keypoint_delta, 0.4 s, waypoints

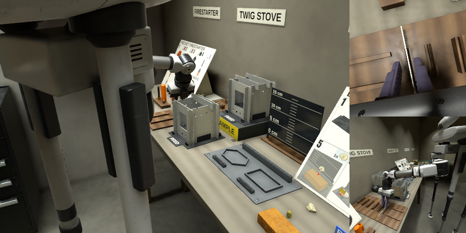R -5 457 1208, -17 91 39, 92 0 39, 22. Base. Camera 520, -2 39 92, 100 4 0

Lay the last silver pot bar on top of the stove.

R498529506500499501501499500
